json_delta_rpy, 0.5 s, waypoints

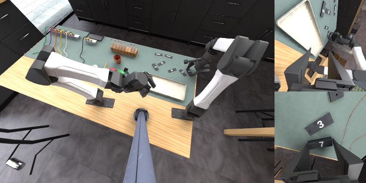R 414 -342 12, 0 0 -100, 94 35 0, 75. L 210 -8 142, 50 -65 -58, 35 -46 82, 56. Camera -101 9 622, 41 6 -91, 16 -99 0

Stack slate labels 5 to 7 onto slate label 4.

{"right": {"position": {"x": -0.1, "y": -0.1, "z": 0.0}, "rotation": {"roll": 0.0, "pitch": -0.2, "yaw": 0.2}, "grip": 0.79}, "left": {"position": {"x": 0.1, "y": -0.1, "z": 0.2}, "rotation": {"roll": -0.2, "pitch": 0.1, "yaw": 0.2}}}
